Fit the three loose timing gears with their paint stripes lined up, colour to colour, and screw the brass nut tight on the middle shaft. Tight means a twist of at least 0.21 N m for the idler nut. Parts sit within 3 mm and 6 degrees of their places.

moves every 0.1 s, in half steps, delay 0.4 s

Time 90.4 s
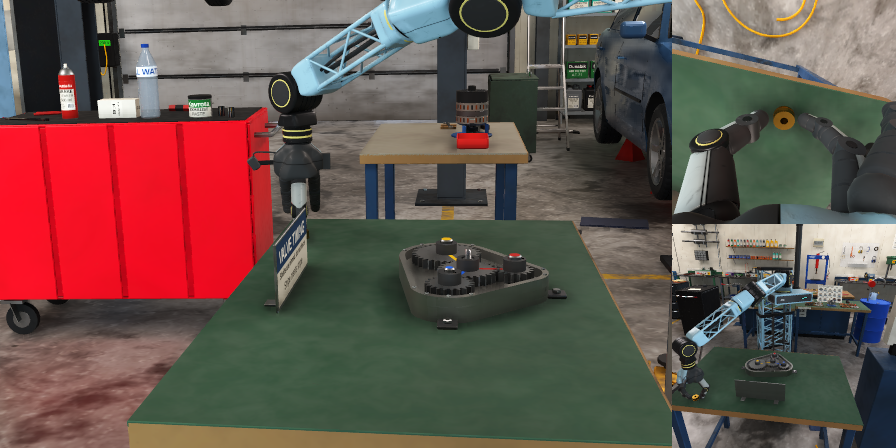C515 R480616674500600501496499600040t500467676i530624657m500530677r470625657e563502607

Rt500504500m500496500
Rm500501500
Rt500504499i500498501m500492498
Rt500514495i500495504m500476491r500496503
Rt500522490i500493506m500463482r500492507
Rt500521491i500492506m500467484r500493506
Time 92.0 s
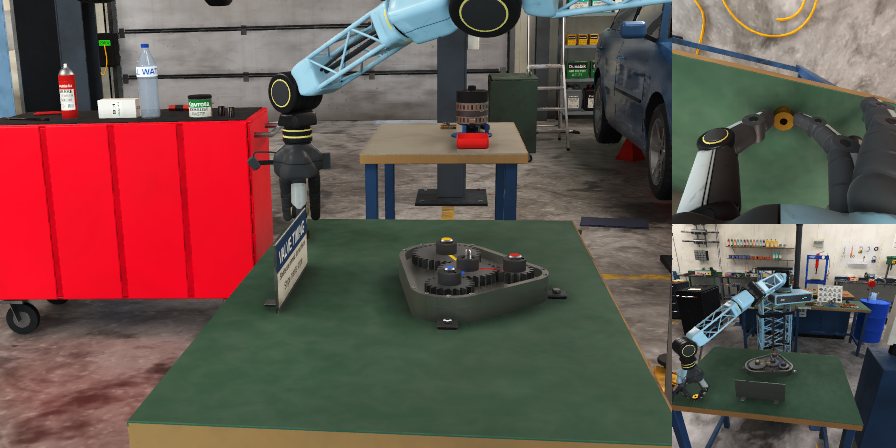C515 R480615675500600501496499600023t500475675i530603672m500522678r470606671e563501607

R501418498500498500500e488440476
R506406495500496500500e489422471
R516408479500486500500e488406453
R529424462500474500500e491398440
R545452441501458498500i500499501m500476491e493396430
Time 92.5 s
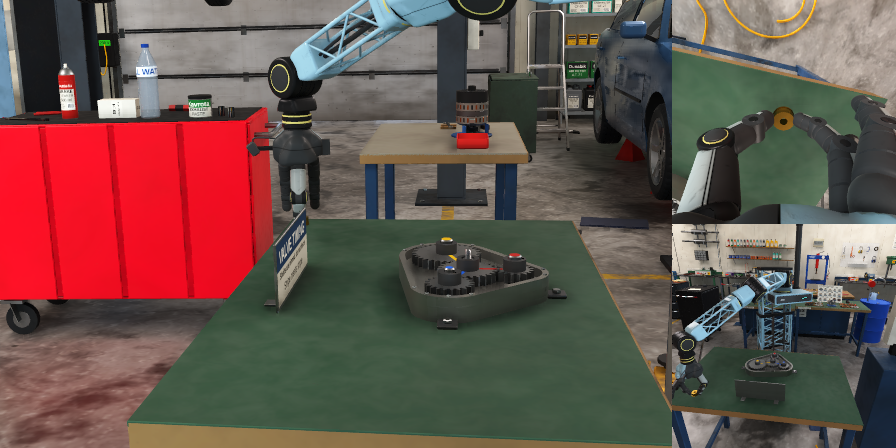C515 R480604674499600500496500600023t500475675i530596676m500522678r470602674e562492604

R554476426500448497500e501402430
R567492413500440497500e506404426
R573498405500432497500t500514495
R577500396501426496500m500477491
R579498394502426497500m500478491
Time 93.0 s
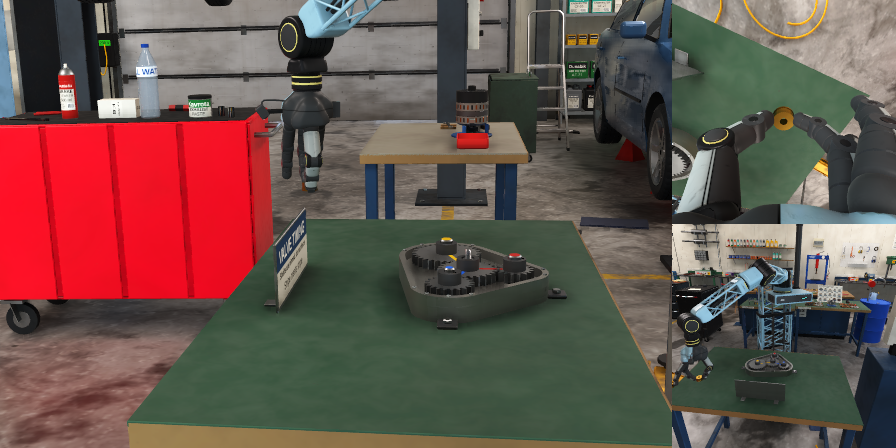C515 R488589663499600500469499595024t500475675i530595676m500522678r470602674e560466589

R580500395500426497500
R579500397500426497500
R578500398500426497500e535426471
R577500396500426497500
R579500397500426497500
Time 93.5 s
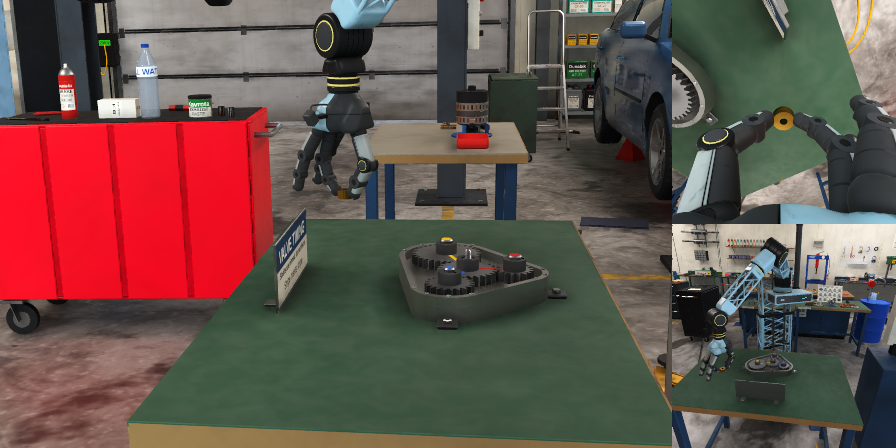C515 R505588640498600501423498564024t500475675i530595677m500522678r470602674e564445576

R579500397500426497500
R578502398500426497500
R577502396500428497500
R576500397500428497500
R577500400500428497500
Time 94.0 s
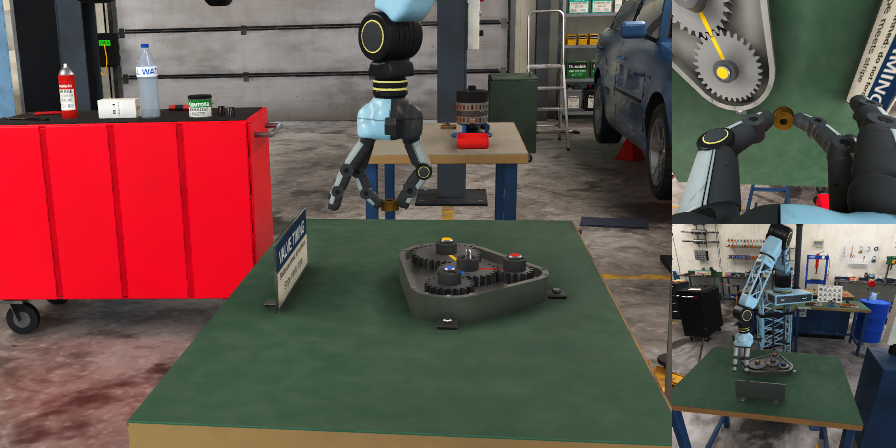C515 R527589611499600501400499496024t500475675i530595677m500522678r470602674e576422569

R568502408500436497500
R558504421500446497500
R540512445498462499500
R523524470498478499500
R510528490500490500500
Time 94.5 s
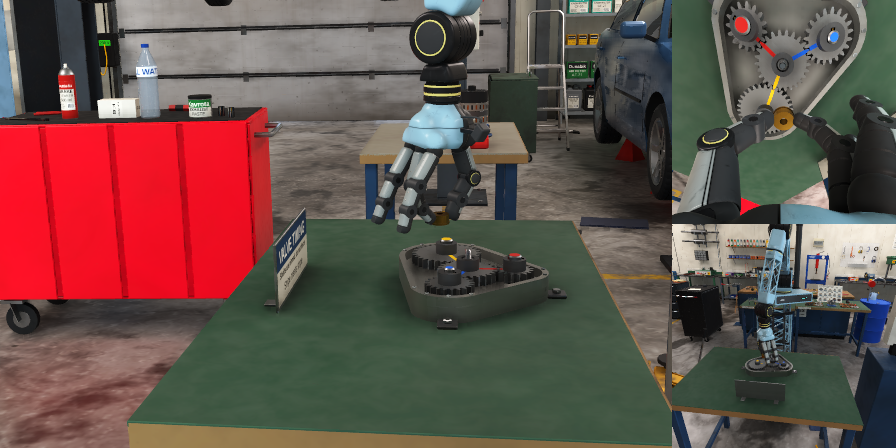C515 R546589585499600501422500438024t500475675i530595677m500522678r470602674e583411567

R502522497
R501510498
R500504500498502499500
R499502502
hold
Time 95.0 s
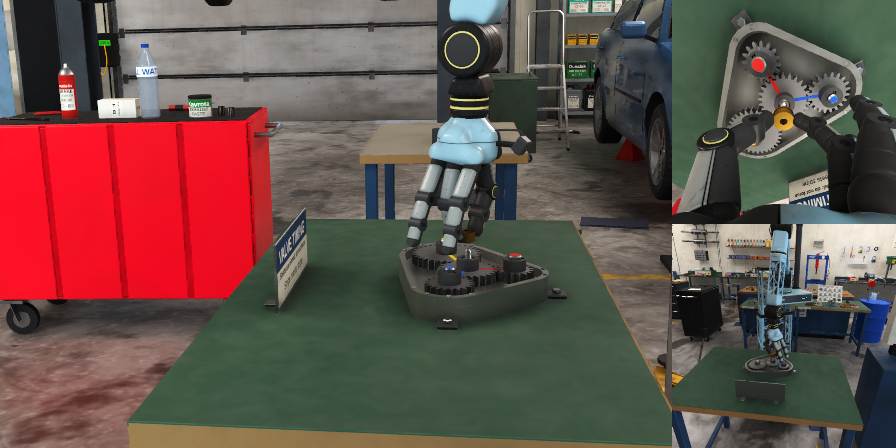C515 R552594577499600501436500423024t500475675i530595677m500522678r470602674e583412566

R500500500
hold
hold
hold
R500500500
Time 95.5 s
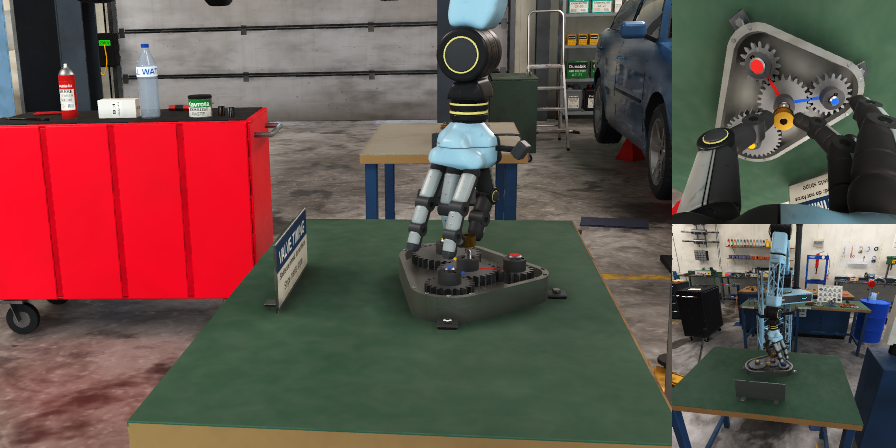C515 R552595577500600500435500424024t500475675i530595677m500522678r470602674e581414567

R504504498498500503500
R505510496496500505500
R504512498
R502510497
R502512497
R503514500
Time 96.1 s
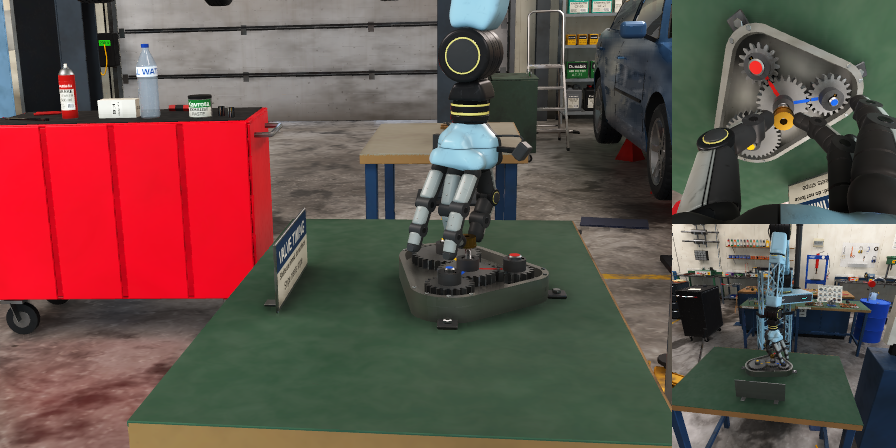C515 R552595577499600499435498424024t500475675i530595677m500522678r470602674e581414568

R500510503497500500500
R500506500
R500504500
hold
Rm500476490
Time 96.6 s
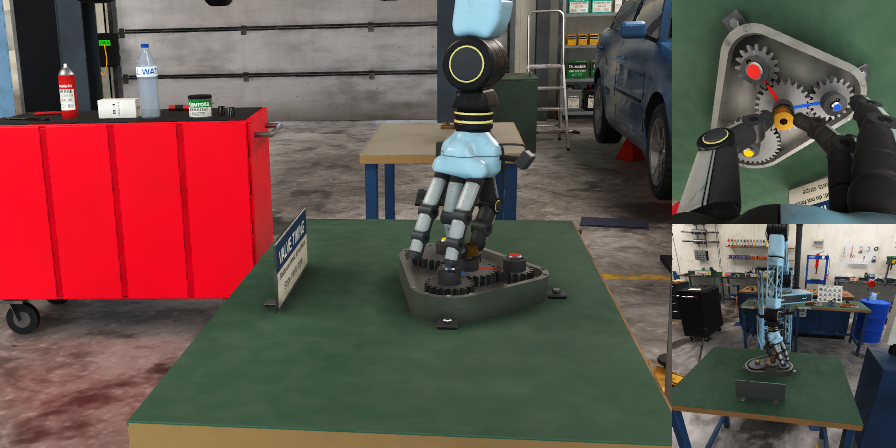C515 R553599577498600498435497424023t500475675i530595677m500522678r470602674e580416573

hold
R500504500500504500500t500517494m500472488
R500504500500522500500t500520493m500468486
R498504499500546500500t500520492m500468485
R497504500499578502500
R497504500500606503500
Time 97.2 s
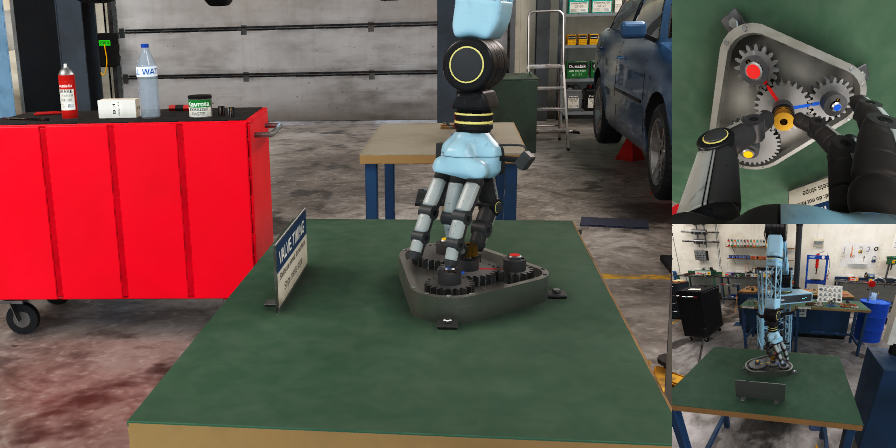C515 R553599577497600497435496424023t500475675i530595677m500522678r470602674e580417574

R499502502499620504500
R499502502499622504500
R498504503499622504500t500520492m500467484e493506447
R499504504500620503500
R499502504500618503500e492514406
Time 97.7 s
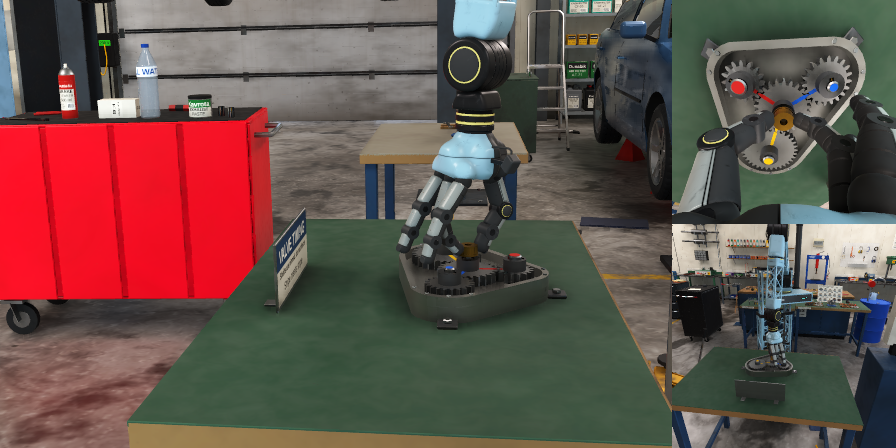C515 R553599577496600499407496465023t500475675i530595677m500522677r470602674e579417570

R499502504502608501500e494520402
R499502504500594500500e496526404
R501502506502590501500
R502502504502586501500
R502502504502584501500
